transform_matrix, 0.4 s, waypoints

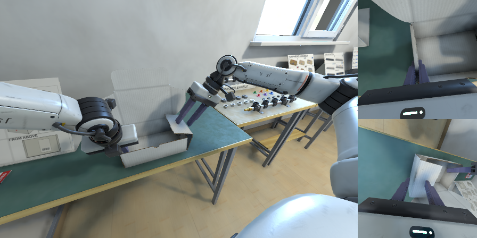R 491 -288 94, 27 45 -85, 7 87 49, 53. L 514 -32 31, 45 -9 -89, -20 -98 0, 9. Base. Head -32 33. Camera 144 -47 384, 71 -44 -55, -53 -85 0
right matrix: -0.960 0.068 0.272 0.491 0.191 0.870 0.454 -0.288 -0.206 0.488 -0.848 0.094; gripper: 0.053
left matrix: 0.872 -0.202 0.447 0.514 -0.182 -0.979 -0.088 -0.032 0.455 -0.004 -0.890 0.031; gripper: 0.009
base: 0.000 0.000 0.000
head: -0.554 0.581

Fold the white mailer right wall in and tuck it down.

right matrix: -0.949 0.073 0.307 0.492 0.191 0.907 0.375 -0.259 -0.252 0.414 -0.875 0.069; gripper: 0.043
left matrix: 0.872 -0.209 0.442 0.514 -0.187 -0.978 -0.094 -0.032 0.452 -0.001 -0.892 0.021; gripper: 0.000
